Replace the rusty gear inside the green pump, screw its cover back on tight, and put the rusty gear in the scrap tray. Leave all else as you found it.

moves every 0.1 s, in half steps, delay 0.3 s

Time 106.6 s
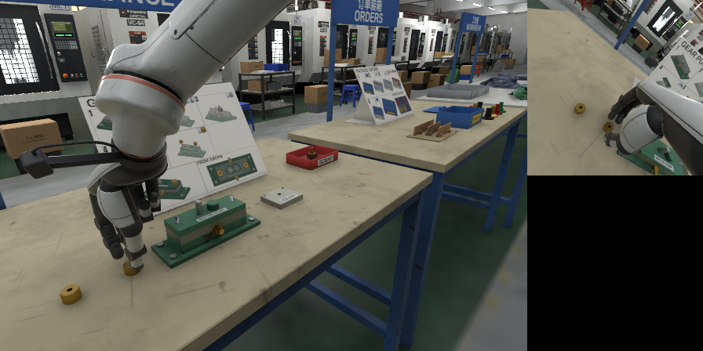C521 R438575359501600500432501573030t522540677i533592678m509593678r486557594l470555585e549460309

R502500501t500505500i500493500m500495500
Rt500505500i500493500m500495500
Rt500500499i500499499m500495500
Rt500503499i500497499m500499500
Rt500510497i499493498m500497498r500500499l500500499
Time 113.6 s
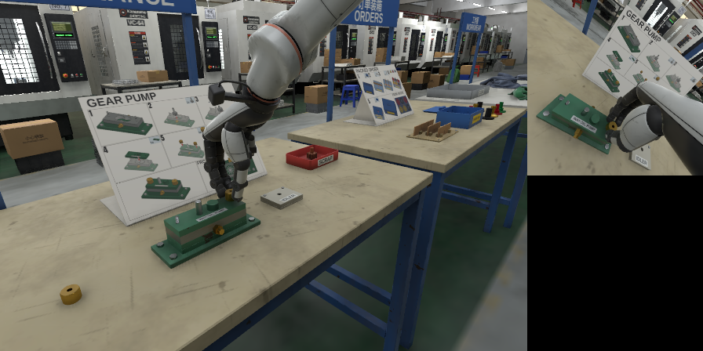C521 R477564396500600499435501576015t521546677i534582678m509584677r486561579l469560572e571449317

R502500501500502500500t499500500i500501500m501500500
Rt500499500m500501500
Rt500499500i500502500m500502500
R503500499t500499500i500502500m500503500
Rt500498500i500504500m500504500
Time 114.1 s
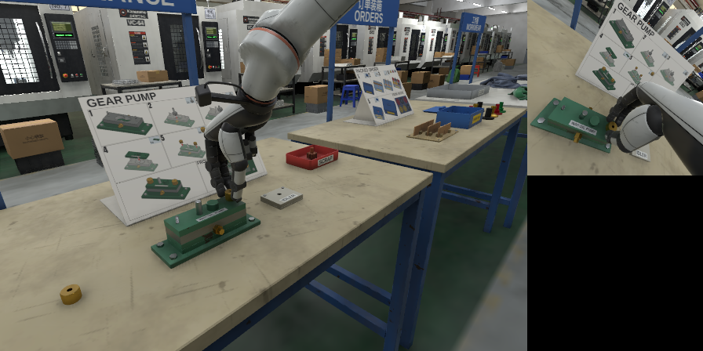C521 R477564396500600500443500582018t521545677i535583678m510585678r486561579l469560572e570449316

Rt500492499i500511500m500509500r500497504l500499502
Rt501490499i499512499m500510500r500497509l501497508
Rt501494499m500507500r500497509l501498505
Rt500498500i499504500r500499504l501498508
Rr500500503l501499506
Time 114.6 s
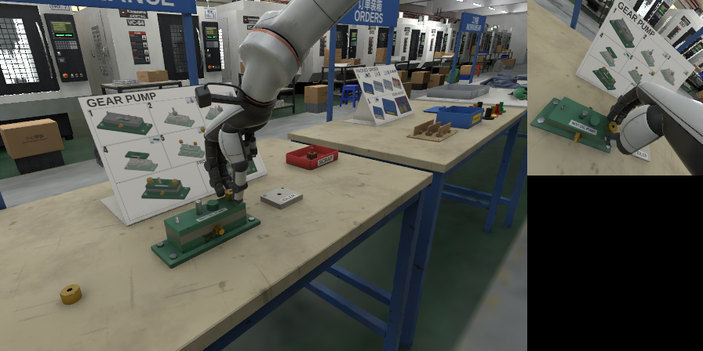C521 R477565396500600500443500582031t521539677i535591678m509592678r486559581l469559573e570449316

Rr500500503
hold
R502498501500498500500r500500503
R499500502500494500500r500500503l500500501
R496500505500490500500
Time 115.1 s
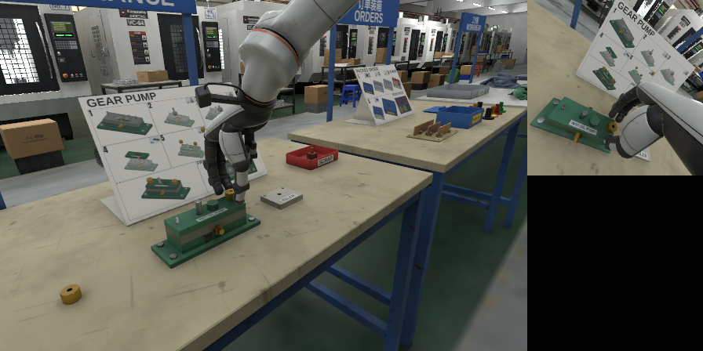C521 R477565396500600500443500582041t521535677i533597678m509597678r486557591l470556584e570449316

R493500506500488500500
R494498508500486500500
R495500506499488502500
R497498505501492503500t500501500
R500498504
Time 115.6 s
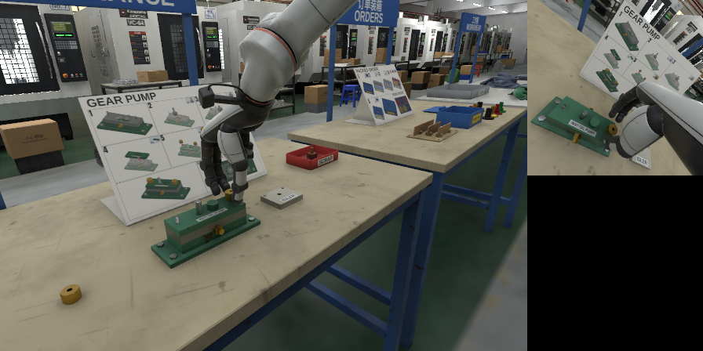C521 R475565397501600500436501577041t521535677i533597678m509597678r486557594l469556585e570450318

Rt500504500
Rt500505499
Rt500506499
Rt500507499
Rt499508499
hold
Rt499509499
hold
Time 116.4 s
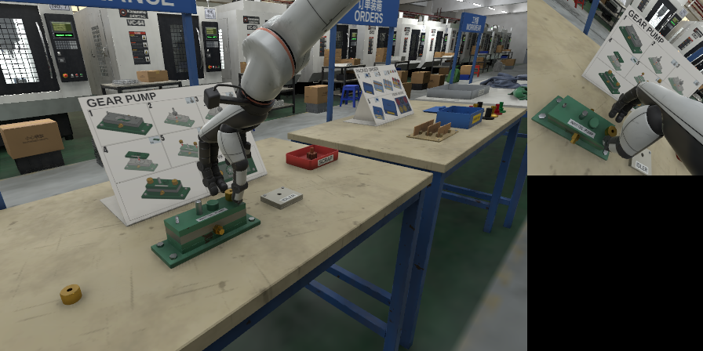C521 R474565398500600500432500573043t522533677i533597678m509597678r486557594l469556585e569451319

R489498499t499509499
R471498495t499510498
R462498502t501511498
R463498518t502514498
R482496534t500513497
R505496542t498507498
R525498536t498501499
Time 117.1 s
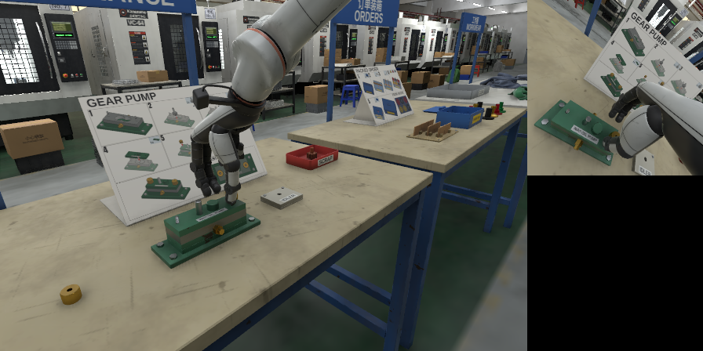C521 R470565398500600500432500574043t522532677i533597678m509597678r486557594l469556585e566452320

R538498522t498495501
R541498502t499491502
R537498482t500489502
R521500465t501488502
R501500456t502488502
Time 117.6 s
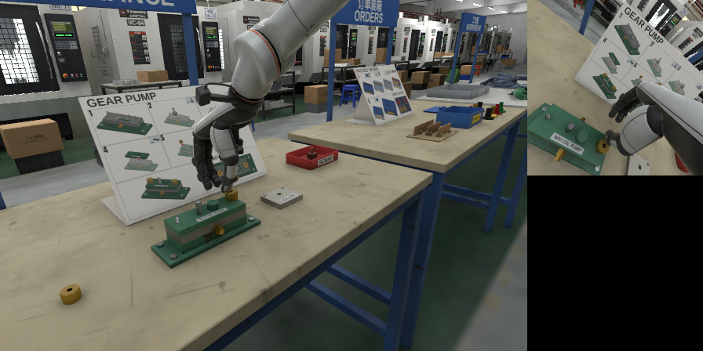C521 R471565406500600500432500573030t522546674i533597678m509597678r486557594l469556585e566454324

R479500459t505491502
R463498471t507497501
R459498494t506502501
R466498515t503505500
R484498530t501506500
